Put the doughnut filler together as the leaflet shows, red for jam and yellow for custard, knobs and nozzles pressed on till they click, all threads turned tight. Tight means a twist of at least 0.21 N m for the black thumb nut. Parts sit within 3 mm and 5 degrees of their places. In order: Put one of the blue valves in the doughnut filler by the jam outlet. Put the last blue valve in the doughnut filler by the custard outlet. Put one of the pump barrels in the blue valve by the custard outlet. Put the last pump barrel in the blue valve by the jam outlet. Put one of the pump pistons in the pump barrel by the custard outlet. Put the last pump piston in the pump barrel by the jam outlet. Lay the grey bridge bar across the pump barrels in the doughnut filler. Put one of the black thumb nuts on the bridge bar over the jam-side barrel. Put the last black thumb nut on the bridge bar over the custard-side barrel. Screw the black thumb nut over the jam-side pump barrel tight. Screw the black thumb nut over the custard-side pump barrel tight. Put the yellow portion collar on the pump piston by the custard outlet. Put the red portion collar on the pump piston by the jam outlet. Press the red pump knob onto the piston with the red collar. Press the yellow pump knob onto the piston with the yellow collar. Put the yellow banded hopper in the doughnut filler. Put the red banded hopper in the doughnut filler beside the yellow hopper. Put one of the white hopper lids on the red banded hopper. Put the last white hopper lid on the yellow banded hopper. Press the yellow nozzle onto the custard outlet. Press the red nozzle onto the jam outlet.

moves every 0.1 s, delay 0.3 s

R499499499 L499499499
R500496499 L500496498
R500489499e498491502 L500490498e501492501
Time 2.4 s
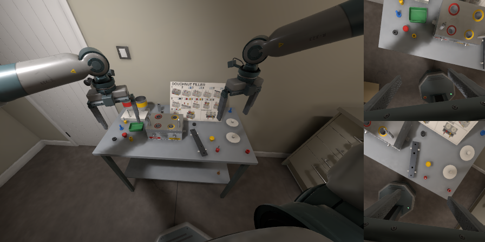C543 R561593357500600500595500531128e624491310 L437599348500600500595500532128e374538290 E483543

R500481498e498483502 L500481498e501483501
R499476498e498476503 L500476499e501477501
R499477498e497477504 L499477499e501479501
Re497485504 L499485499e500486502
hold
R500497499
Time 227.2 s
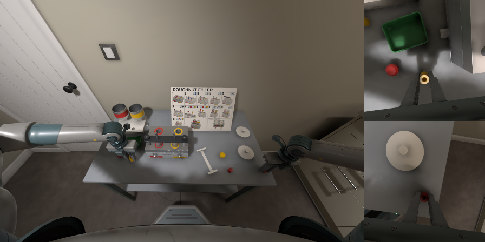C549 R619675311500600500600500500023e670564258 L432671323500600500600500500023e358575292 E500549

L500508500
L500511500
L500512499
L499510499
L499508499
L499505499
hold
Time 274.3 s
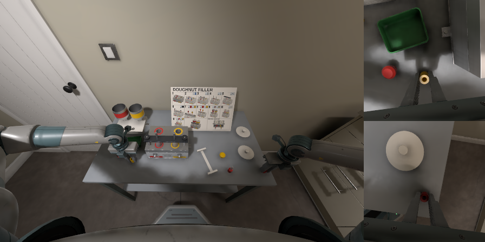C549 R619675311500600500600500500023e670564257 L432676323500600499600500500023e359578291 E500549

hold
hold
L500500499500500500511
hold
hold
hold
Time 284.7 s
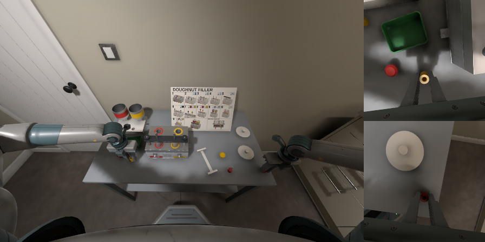C549 R619675311500600500600500500023e670564258 L432672323500600500600500500023e358575292 E500549

L500503499
L500508499
L499511499
L499512499
L499510499
L499508499
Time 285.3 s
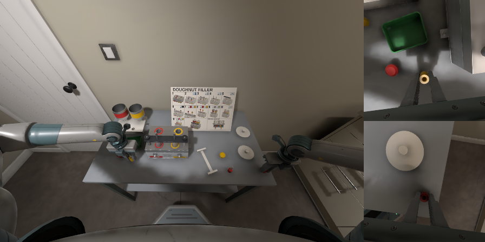C549 R619675311500600500600500500023e670564258 L432672323500600500600500500023e358575292 E500549

L500505499
hold
hold
hold
L499500499500500500511
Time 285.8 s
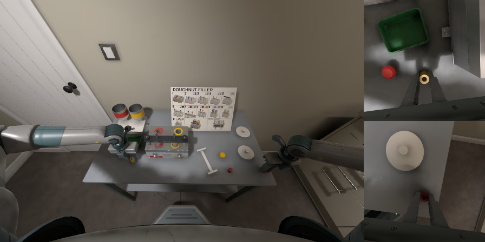C549 R619675311500600500600500500023e670564257 L432676323500600500600500500023e359578292 E500549

hold
hold
hold
L500498499
L500493499
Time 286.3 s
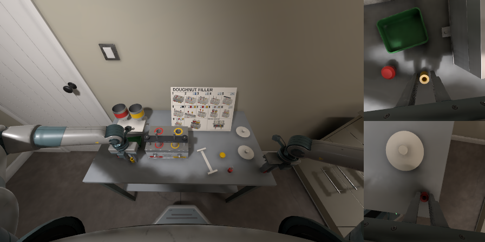C549 R619675311500600500600500500023e670564258 L432676323500600500600500500034e359578292 E500549

L500485499500500499510
L499472500
L499461499500500500504
L499461499
L500468499e497484501
L500481499500500500500e499488502
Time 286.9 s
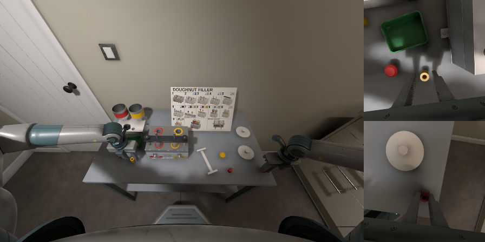C549 R619675311500600500600500500023e670564257 L432671323500600500600500500046e358576291 E500549

hold
hold
L499499499
hold
hold
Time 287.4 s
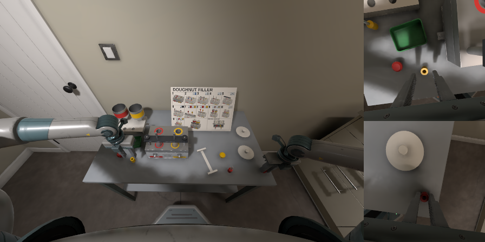C549 R619675311500600500600500500023e670564258 L432661323500600500600500500046e357570291 E500549

L499505499
L500512499
L500523499
L500530500
L500532500
L500530500
L500522499
